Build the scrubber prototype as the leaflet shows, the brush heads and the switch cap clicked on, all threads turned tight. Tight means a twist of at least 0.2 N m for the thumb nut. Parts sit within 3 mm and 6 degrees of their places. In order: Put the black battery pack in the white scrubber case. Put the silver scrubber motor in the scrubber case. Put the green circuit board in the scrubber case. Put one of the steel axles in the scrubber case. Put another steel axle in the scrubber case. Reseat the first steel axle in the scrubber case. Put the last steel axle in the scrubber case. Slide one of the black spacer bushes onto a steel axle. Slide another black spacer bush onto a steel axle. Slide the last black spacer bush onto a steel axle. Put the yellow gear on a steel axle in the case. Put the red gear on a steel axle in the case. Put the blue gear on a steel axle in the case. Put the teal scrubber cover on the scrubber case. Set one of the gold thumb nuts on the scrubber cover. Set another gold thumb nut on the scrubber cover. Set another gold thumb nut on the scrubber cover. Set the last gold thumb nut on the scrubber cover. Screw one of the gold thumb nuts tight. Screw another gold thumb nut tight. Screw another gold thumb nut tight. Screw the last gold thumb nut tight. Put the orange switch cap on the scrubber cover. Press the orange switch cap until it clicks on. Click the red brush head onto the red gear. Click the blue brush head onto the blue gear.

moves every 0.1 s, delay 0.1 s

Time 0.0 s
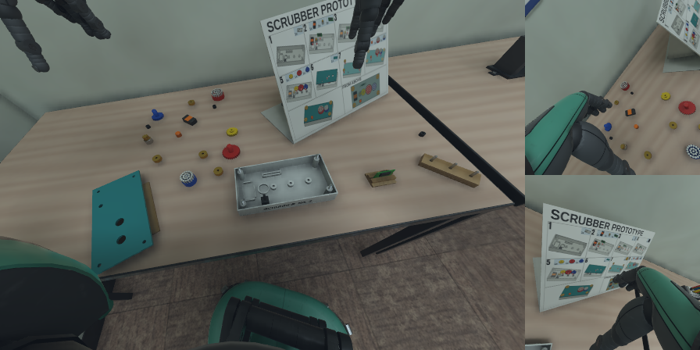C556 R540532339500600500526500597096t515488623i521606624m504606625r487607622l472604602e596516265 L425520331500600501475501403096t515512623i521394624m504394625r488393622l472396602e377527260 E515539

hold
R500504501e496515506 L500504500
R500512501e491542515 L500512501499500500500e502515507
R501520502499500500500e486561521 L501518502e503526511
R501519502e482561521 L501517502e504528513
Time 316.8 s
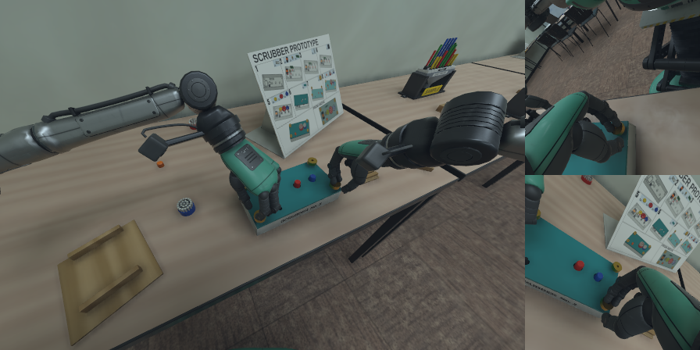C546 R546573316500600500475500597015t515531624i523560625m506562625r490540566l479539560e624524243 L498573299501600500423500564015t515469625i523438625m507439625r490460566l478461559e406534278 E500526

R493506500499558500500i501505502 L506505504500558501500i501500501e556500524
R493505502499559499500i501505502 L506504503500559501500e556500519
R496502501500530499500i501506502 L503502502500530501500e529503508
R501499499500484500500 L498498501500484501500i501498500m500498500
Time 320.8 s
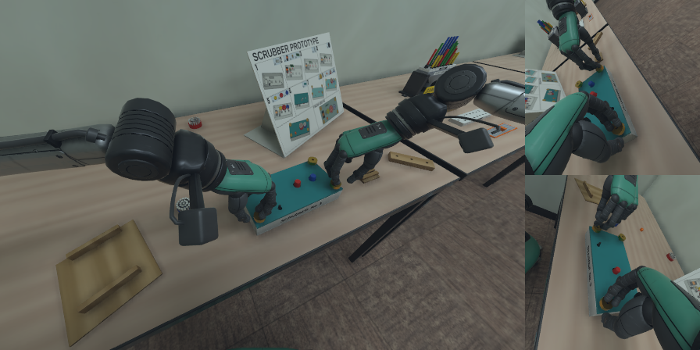C546 R549572318500600500400500508016t515531624i523562626m506562625r490540566l479539560e621526250 L498571295500600500414500448015t515468625i524438625m507437625r490460566l478461559e393527266 E500526

hold
hold
hold
R500504497500520499500 L499504502500520501500
R499507495500539499500 L498507504500539501500
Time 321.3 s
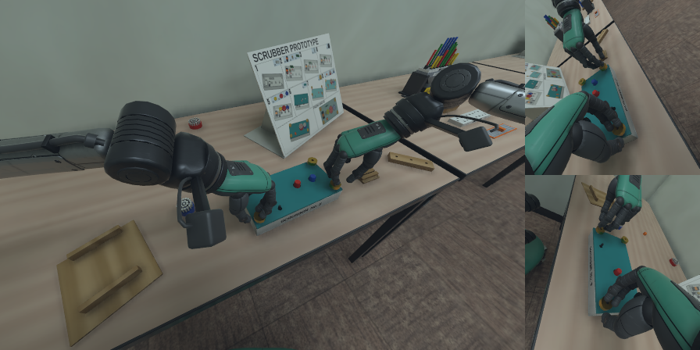C546 R549572319500600500400500506016t515531624i523562626m506562625r490540566l479539560e620525251 L497572295501600500416501446015t515468625i524438625m507437625r490460566l478461559e393527266 E500526

R498506494500547500500 L499506506500547499500
R497506495500547500500 L500505506500547499500
R496506496499547500500 L500505506499547500500e522511520
R496506496499547500500i501504501 L500504506499547500500i500499501e528508523
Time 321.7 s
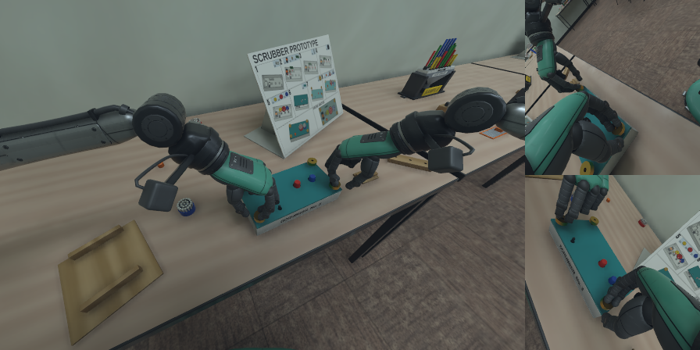C546 R548573317500600500422500562015t515531624i523559625m506562625r490540566l479539560e625526242 L497573298500600501400500504015t515468625i524438625m507438625r490460566l478461559e396532270 E500526

R496505497499547499500m500501501 L501504506500547500500e533507525
R495505497499548499500i501506501e490491522 L502504505500548501500e539506526
R494505499499552499500e482487536 L503505505500552501500e547504526
R493505500499556500500i502506502e472486548 L504505505501557501500e553500524
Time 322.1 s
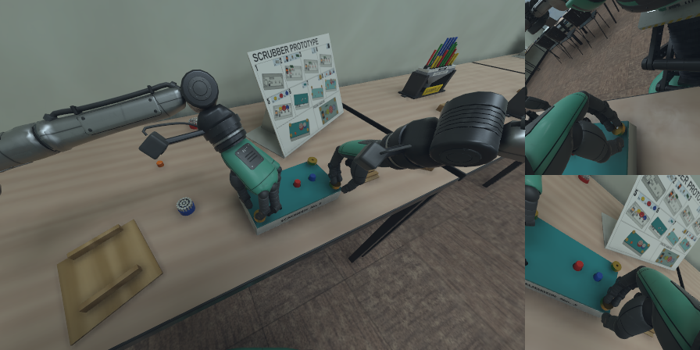C546 R546573316500600500478500597015t515531624i523559624m506562625r490540566l479539560e624524244 L498573299501600500425501566016t515468625i524438626m507438625r490460566l478461559e409534279 E500526

R493505502499559500500i502506502e461487555 L505505504501560501500e556496520
R495504502499546499500m500501502 L504503503500546501500e542487513
R499500501499503499500i501507502 L500499502500502501500e502487501
R504497498499463500500i501507502 L495496500501462501500e464495490
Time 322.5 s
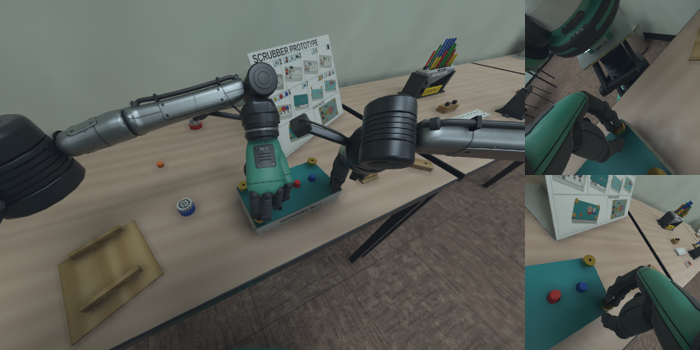C546 R544573316499600501551499586015t515531624i524560625m506562625r490540566l479539560e611519263 L500573300501600499492501600016t515468625i524437626m507438625r490460566l478461559e429532287 E500526

R506497498499444500500 L493496498501444501500e447503481
R507498499500442500500 L494497496500443501500i500501499e447503476
R506499500501446501500i499497499m500500499 L495499495500446500500e451498473
R506500501501449501500i499496499 L496500495500449500500e456495472
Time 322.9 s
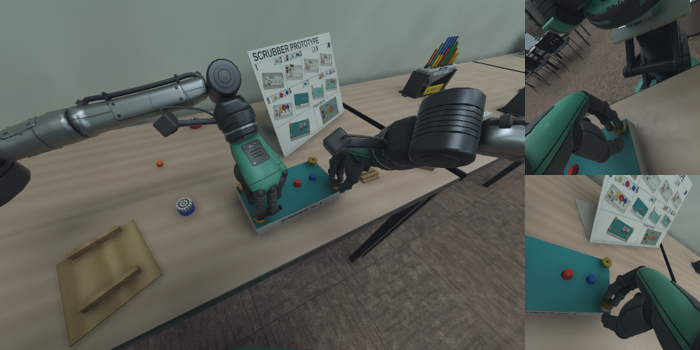C546 R545572315500600499489501599019t515531624i525567627m506563626r490540566l479539560e622522247 L498572300499600500433500574016t515468625i524438626m507438625r490460566l478461559e412531281 E500526

R505500503500451501500i499496499 L497500495500451500500e463491473
R505500504500452501500 L498500494500452500500
R504500505501453501500 L499500494500453500500
R503499505501454501500 L501499494500454500500
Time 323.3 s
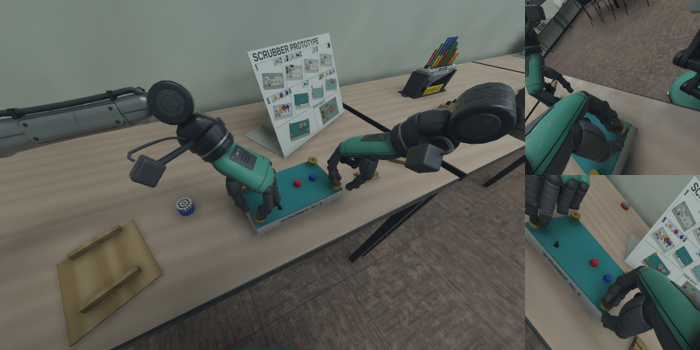C546 R548572316501600499427501568017t515531624i524563626m506563625r490540566l479539560e625525241 L497572297499600500401499512015t515468625i524438625m507438625r490460566l478461559e397527270 E500526

R502500505500454501500 L502500494500454500500
R501502504500470501500 L501502496500470499500
R499505500500505501500e501498497 L500504501500505499500
R499507496500534499500 L499506504500534500500
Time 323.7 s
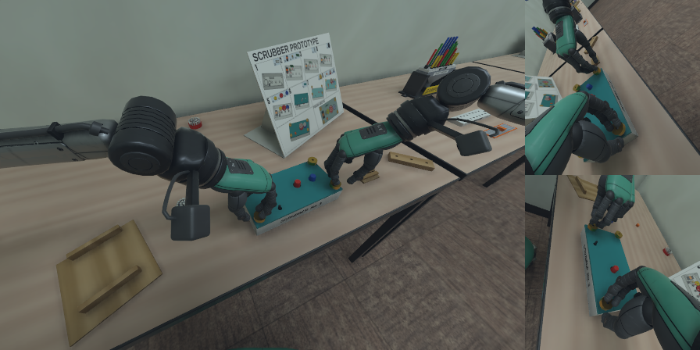C546 R548572318500600500401500516017t515531624i524563625m506563625r490540566l479539560e621526249 L497572295500600500411500455015t515468625i524438625m507438625r490460566l478461559e392523266 E500526

R499506494500545499500 L499505505500545500500
R498506494500547500500m500499500 L500505505499547500500e517527518
R497506495499547500500 L501505506499547500500i500500501
R496506496499547500500 L501504505499547500500
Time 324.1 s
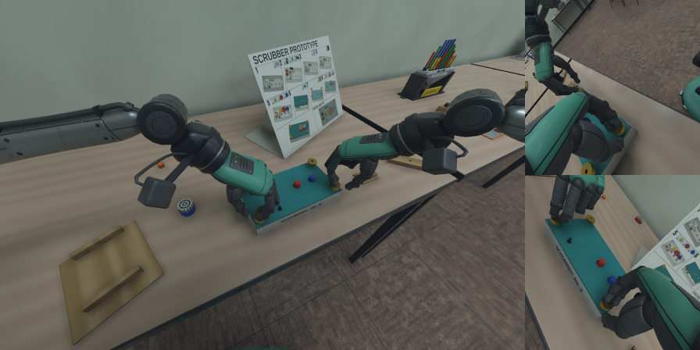C546 R548573317500600501425500566016t515531624i523561625m506563625r490540566l479539560e625526241 L497573298500600501400500509015t515468625i524438625m507438625r490460566l478461559e396530270 E500526

R495506496499547499500i501502501 L501504505500547501500
R495506497499550499500i501503501 L503505505500550501500
R494506498499556500500 L504505505500556501500e550498526
R493506500499560500500m500498500 L505505505500560501500e555491524
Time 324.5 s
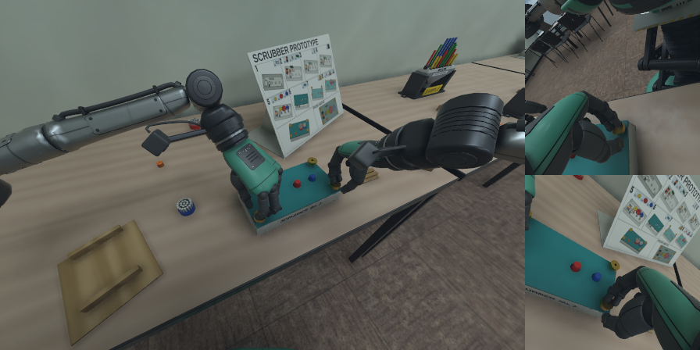C546 R546573316500600500483500599016t515531624i524561625m506563625r490540566l479539560e623524246 L498573300501600500429500570015t515468625i523438625m507438625r490460566l478461559e411535280 E500526

R493506502499560500500i500504501e458487557 L506504504500560501500i501498500e556495519
R496502501499530499500m500499501 L503502502500530501500e529502508
R500498499499484499500 L497497501501484501500
R504497498499453500500i501506502 L493496499501452501500
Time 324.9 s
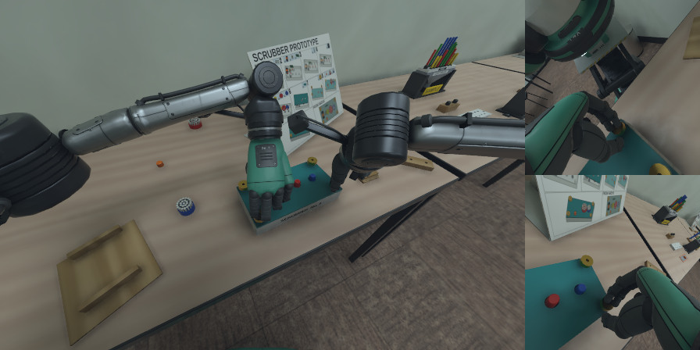C546 R544573316500600501551500586015t515531624i523560625m506561625r490540566l479539560e611519263 L500573300500600499492501600016t515468625i524437625m507438625r490460566l478461559e430533287 E500526

R506497498500443501500 L493496496500442501500e446501479
R507498499501443501500i500501501m500501500 L495498495500444500500i499501500e448497475
R506499501501447501500i500498499 L496499495500447500500e454495474
R505499502501450501500i500497499 L497500495500450500500e459494473
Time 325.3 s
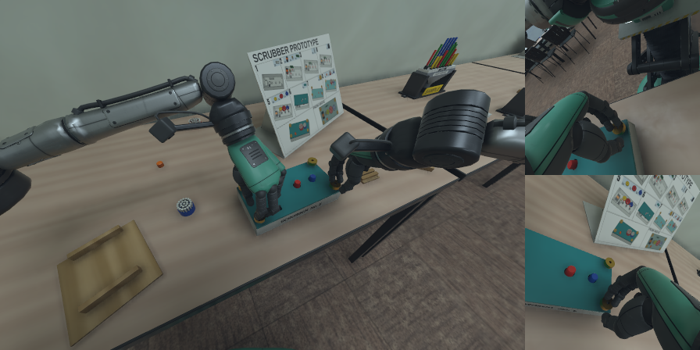C546 R546572315501600499481502598018t515531624i524566627m506562626r490540566l479539560e623524245 L498572299499600500427499569016t515468625i524437625m507438625r490460566l478461559e410534280 E500526

R505499503501452502500 L497500495500452500500e467491475
R504499504501453502500 L498500494500453500500e473489477
R504500505500453501500i500499500 L500500494500453500500e479488481
R502500506500452501500 L501500494500453499500e487487486
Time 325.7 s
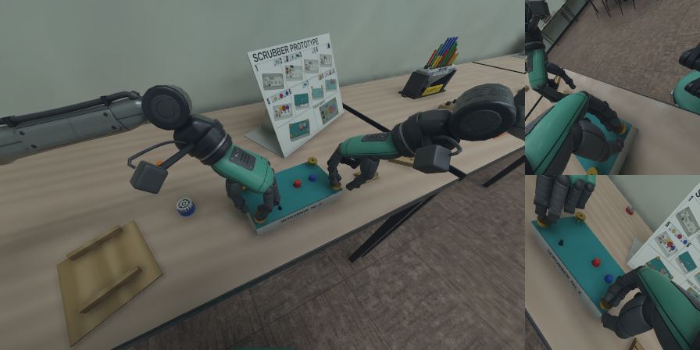C546 R548572316500600499422501563017t515531624i524563626m506562626r490540566l479539560e625525241 L497572297499600500400499505016t515468625i523438625m507438625r490460566l478461559e396530270 E500526

R501500505500456501500 L502500495500457499500
R500502501501487501500 L501503498500487499500
R499506497501523500500 L499507502499523500500
R499507494500543500500 L498506505499542500500
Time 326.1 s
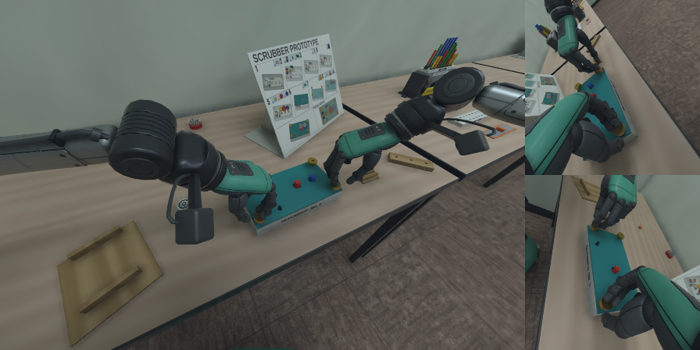C546 R548572318500600500402500518016t515531624i524562626m506562626r490540566l479539560e621526249 L497572295500600500410500457016t515468625i523438625m507438625r490460566l478461559e393527266 E500526

R498506494500547500500 L499505505500547500500
R497506495499547500500m500499500 L500505506500547500500i501501500
R496506496499547499500i500502500 L501505506499547500500
R496506497499547499500 L502504506499547500500
